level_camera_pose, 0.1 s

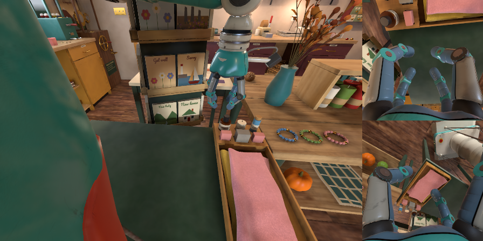R 330 78 -48, -1 100 1, -95 -1 30, 44, tips 0 -29 123, 96 0 109, 0 28 123, -95 0 110. L 109 185 321, 1 100 1, 56 0 -83, 39, tips 0 26 123, 26 0 123, 0 -26 123, -26 0 123. Base. Head 52 38. Camera 392, 0 62 79, 100 0 0
R583519238499600501405499530044t500500500i500500500m500500500r500500500 L527546330501600501556500417039t500500500i500500500m500500500r500500500 B500500500 E500500

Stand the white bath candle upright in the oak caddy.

Ri499500500r499500499 L522546327500600500556500417039t500499500
